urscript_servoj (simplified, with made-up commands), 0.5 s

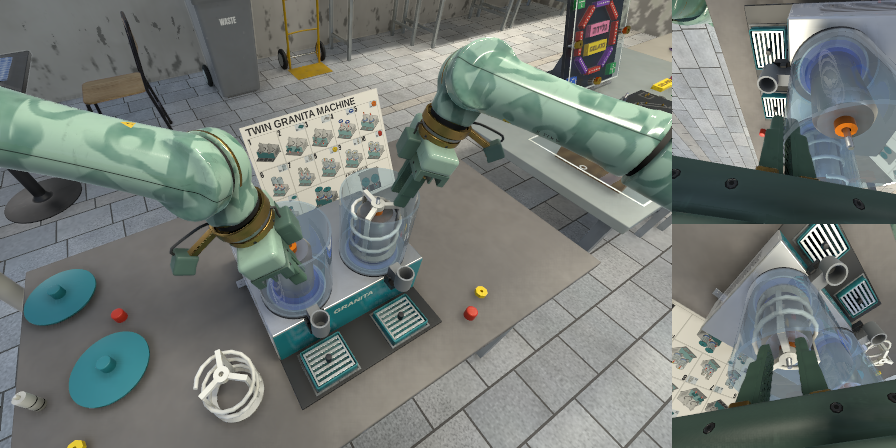R joints 87 31 -77 84 121 -99 -9, 549 -112 284, 1 30 -95, -100 0 -1, 25. L joints -65 146 63 123 105 -56 27, 399 56 268, 7 -34 -94, 96 26 -2, 4. Torso joints 316. Base. Head 0 49. Camera 150 -1 657, 66 0 -75, 0 -100 0
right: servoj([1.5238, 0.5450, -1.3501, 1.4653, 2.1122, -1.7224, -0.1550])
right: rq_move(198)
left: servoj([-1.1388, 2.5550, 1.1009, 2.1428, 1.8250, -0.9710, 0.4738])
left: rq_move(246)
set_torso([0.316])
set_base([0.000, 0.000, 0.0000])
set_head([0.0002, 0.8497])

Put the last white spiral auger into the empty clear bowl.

right: servoj([1.5984, 0.6576, -1.3128, 1.4911, 2.2557, -1.9021, -0.3273])
right: rq_move(147)
left: servoj([-1.1718, 2.5477, 1.0937, 2.1241, 1.8191, -0.9564, 0.4431])
left: rq_move(255)
set_torso([0.315])
set_base([0.000, 0.000, -0.0002])
set_head([-0.0014, 0.8495])
